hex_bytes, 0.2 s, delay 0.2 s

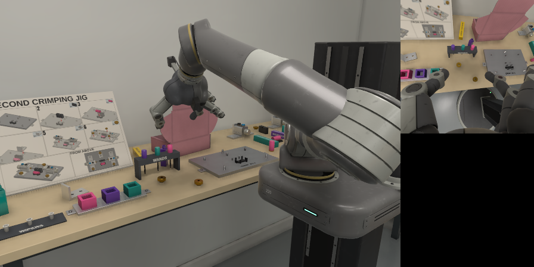R -64 197 878, -22 74 64, 88 -13 45, 83, tips 0 -54 176, 30 125 157, 0 52 178, -30 125 157. Base. Camera 1283, 0 27 96, 100 0 0

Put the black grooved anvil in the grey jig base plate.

8008008008008008007408008008008008008008008008008008008005987FE816
